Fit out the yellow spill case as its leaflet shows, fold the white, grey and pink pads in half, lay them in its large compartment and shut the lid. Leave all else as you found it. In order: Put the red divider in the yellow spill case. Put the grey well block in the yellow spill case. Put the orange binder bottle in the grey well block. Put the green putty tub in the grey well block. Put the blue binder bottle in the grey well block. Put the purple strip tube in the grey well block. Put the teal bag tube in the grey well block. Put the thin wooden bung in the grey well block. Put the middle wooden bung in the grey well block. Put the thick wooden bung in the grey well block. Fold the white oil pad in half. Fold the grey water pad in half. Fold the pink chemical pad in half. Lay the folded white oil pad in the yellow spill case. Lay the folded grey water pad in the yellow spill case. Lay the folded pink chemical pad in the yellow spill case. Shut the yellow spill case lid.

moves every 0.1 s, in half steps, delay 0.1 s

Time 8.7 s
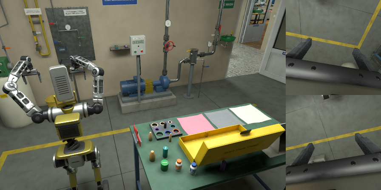C530 R349684646500600500403500476110e406649606 L257679623500600500403500476110e251657559

L502500504 B536499457
R503500501 B541498451
B546498446
B551497441
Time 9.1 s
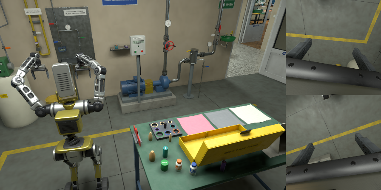C530 R359684660500600500401500489110e411649614 L264679649500600500401500488110e251657587

B555497435
B559496430
L503500501 B562496426
L503500501 B565495423
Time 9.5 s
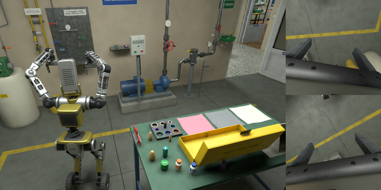C530 R378684680500600500400500508110e420649624 L282679687500600500400500507110e257657628

B567495421
B569495418
B570495416
B572494415
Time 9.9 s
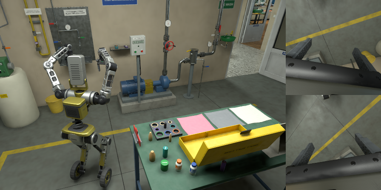C530 R405684699500600500405500531110e433649635 L314679728500600500405500531110e276657677

B572494414
B572494414
L502500499 B571494415
R501500497 B571495416
